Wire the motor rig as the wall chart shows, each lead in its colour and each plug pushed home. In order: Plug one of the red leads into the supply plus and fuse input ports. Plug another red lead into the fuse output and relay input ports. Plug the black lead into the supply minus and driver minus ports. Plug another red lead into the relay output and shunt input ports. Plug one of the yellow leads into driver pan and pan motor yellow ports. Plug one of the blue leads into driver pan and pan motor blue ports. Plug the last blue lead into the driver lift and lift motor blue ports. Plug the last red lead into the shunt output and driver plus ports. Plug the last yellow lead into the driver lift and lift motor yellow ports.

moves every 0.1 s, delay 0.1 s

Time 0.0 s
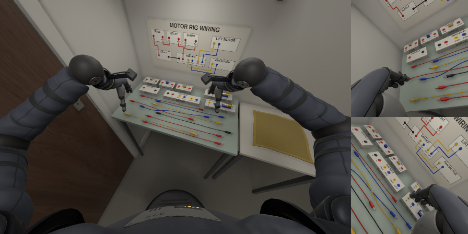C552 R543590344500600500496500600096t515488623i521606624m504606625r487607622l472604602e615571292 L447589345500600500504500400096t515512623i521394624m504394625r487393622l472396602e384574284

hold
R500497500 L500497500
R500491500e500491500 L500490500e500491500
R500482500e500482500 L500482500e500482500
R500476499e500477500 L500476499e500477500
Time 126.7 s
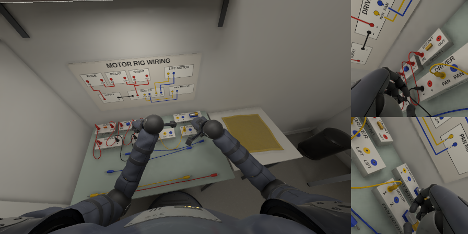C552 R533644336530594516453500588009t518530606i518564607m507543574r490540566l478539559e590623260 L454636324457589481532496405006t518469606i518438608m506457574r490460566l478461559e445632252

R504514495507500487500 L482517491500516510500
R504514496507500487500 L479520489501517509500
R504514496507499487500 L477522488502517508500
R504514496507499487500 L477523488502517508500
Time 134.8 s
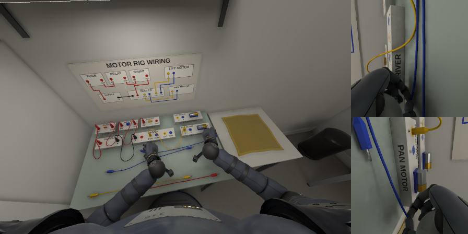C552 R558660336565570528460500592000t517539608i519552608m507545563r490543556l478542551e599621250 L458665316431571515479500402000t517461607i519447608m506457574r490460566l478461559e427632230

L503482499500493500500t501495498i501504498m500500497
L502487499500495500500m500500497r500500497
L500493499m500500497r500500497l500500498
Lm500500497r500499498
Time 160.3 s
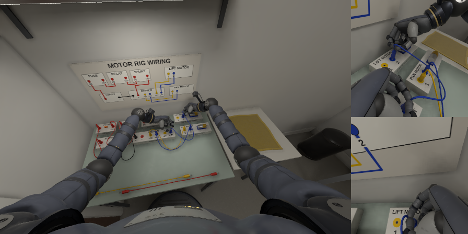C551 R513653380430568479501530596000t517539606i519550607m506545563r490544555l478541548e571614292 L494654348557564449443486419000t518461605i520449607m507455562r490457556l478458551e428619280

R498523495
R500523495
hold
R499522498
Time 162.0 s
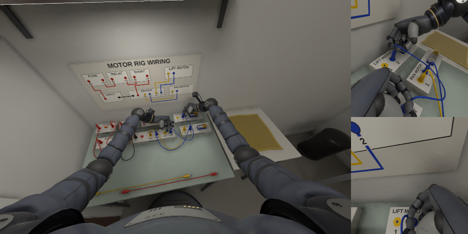C551 R513653379430568479500529596000t517539606i519551607m506545563r490544556l479541548e571615291 L495654348557564449443486419000t518461605i520449607m507455562r490457556l478458551e428619280

R500524499
R499524500
R497524499
R496524497
R497524495
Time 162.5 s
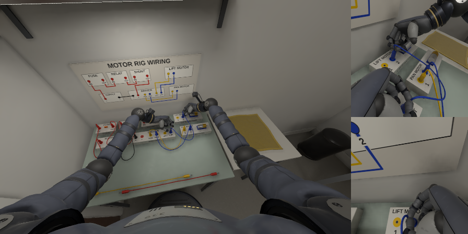C551 R513653380430569480501529596000t517539606i519551607m506545563r490544555l479541548e571615291 L494654348557564449443486419000t518461605i520449607m507455562r490457556l478458551e428619280

R498524494
R499524495
R499524497
hold
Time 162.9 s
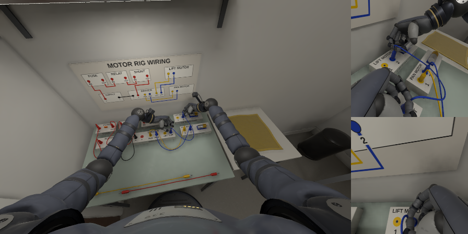C551 R513653379430569479500529596000t517539606i519551607m506545563r490544556l479541548e571615291 L494654347557564449443486419000t518461605i520449607m507455562r490457556l478458551e428619279

hold
hold
hold
R498516497t503515492i502489493
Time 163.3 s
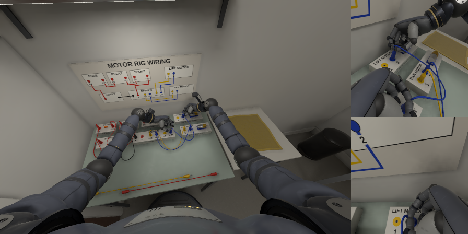C551 R513653379431569479500529596000t516539606i519551607m506545563r490544555l479541548e571615291 L494654347557564449443486419000t518461605i520449607m507455562r490457556l478458551e428619279

R498509497t503512494i502491495m500499501r500499501l500500504
R498504498t502508496i501494497m500499502r500498502l500500504
R499501499t502506497i501495498m500500502r500499502l500499503
R500501499t502503497i501499498m500499503l500499502 L499517499
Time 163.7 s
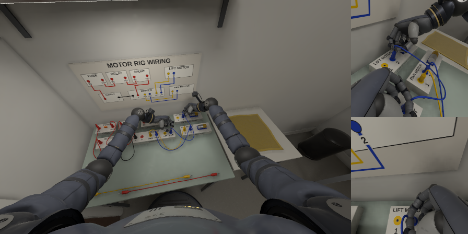C552 R513652378431568477500531595000t516540607i519552608m506544564r490542557l479541551e572615289 L495654347557564448443486419000t518461605i520450606m507455562r490457556l478458551e428619278

Rt501496499i499506499m500498504r500500504l500499504
R499502501t501491500i498510499m500499508r500498507l500499508
Rt500489502i498509499r500499504
Ri499507499m500501505r500500502l500500506
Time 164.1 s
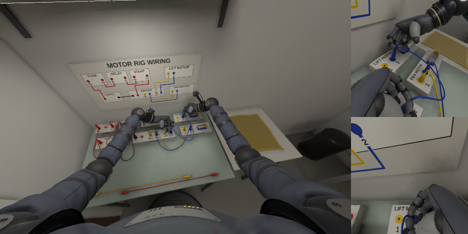C552 R513651377429567477499532595002t517535606i518560608m506543571r490541563l479539556e572615289 L495654347557564449443486419000t518461605i520450606m507455562r490457556l478458551e428619278

Rt500497500i499503500r500500502l500501505
Ri500500501r500499503l500500504 L498517499
Rt500500499i500499500r500499501l500501503
R500506504i500499500r500499501l499501503
hold
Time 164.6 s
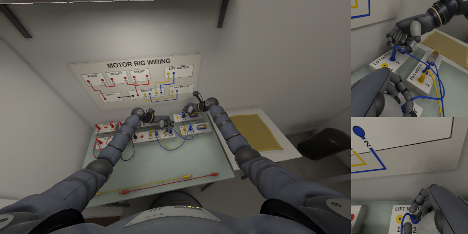C551 R513651377429567477500532595009t517530606i518564608m506544574r490540566l479538560e572615289 L494654347557564449443486419000t518461605i520450606m507455562r490457556l478458551e428619279

Rl499502502
R500505503500499501500l499502502
R500505504502498501500
R500506504504496500500
R500506504507495499500l500502501
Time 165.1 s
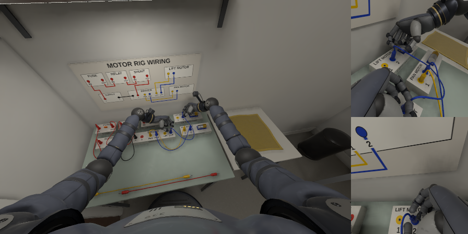C552 R513651377431569479497527596009t517530606i518564608m506544574r490540566l479539561e572615289 L494654347557564448443486419000t518462605i520450606m507455562r490457556l478458551e428619278

R499506504509494499500
R499504504511493498500
R499503504511493498500
R499503504511493498500
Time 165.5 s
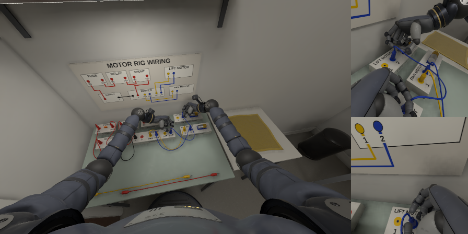C552 R512652378435574484488511599009t517530606i518564608m506544574r490540566l479541562e573616287 L494654347557564448443486419000t518462605i520450606m507455562r490457556l478458551e428619278

R499503503511494498500l500499499
R500503503508496498500
R500503503505497498500
hold
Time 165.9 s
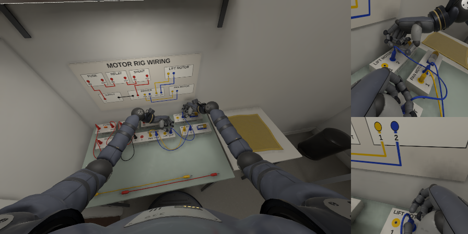C552 R513652378438578489482500598009t517530606i518564608m506544574r490540566l478540561e574617285 L494654347557564448443486419000t518462605i520450606m507455562r490457556l478458551e428619278

R499502503501499500500l500499499
hold
Rt500505500i500495500
hold
